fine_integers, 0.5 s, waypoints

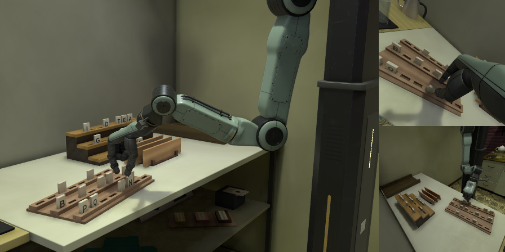R 448 334 83, 5 0 -100, 98 17 5, 7, tips 20 38 149, 21 75 150, 8 52 89, -13 49 79. Base. Camera -456 1198 477, 59 -78 -20, -80 -60 1
44826,33354,8304,19968,23749,595,689,1965,3773,14889,2094,7514,15040,826,5230,8938,-1322,4859,7943,0,0,0

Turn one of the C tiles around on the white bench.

44463,33705,7484,19983,23830,562,722,1950,3787,14888,2088,7512,15040,823,5220,8937,-1321,4859,7954,-2,-1,1
